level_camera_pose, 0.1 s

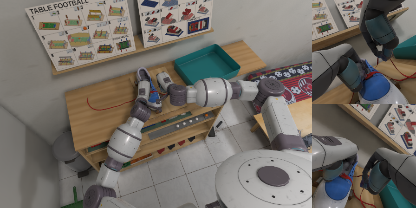R 27 922 732, -12 91 41, -28 -42 86, 0, tips 24 49 134, 28 64 136, 9 56 78. L -50 954 736, 10 76 64, 12 63 -77, 0, tips 29 -55 100, 26 -60 154, 8 -55 93. Base. Camera 1826, 0 84 54, 100 0 0
R507730433488591541472458586000t500500500i500500500m500500500 L488738434510576564512563423000t500500500i500500500m500500500 B500500500

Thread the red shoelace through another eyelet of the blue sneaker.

R506730433t501510495i502490494 Lt501499500
